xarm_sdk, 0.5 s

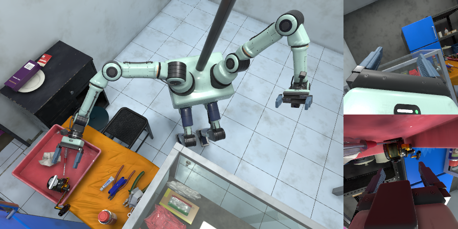R 226 -793 85, 88 -44 -16, 44 90 0, 94. L 311 193 408, 52 -75 41, -55 -66 -51, 94. Camera 632 -415 1158, -45 15 -88, 24 97 4
right.set_servo_cartesian([225.5, -793.4, 85.1, -178.4, 80.8, 155.3])
right.set_gripper_position(850)
left.set_servo_cartesian([310.8, 193.4, 407.9, -51.1, -48.8, -176.5])
left.set_gripper_position(850)

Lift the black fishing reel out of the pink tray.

right.set_servo_cartesian([264.9, -823.6, 73.3, -178.6, 80.8, 154.0])
left.set_servo_cartesian([310.8, 193.1, 407.7, -51.2, -48.8, -176.5])
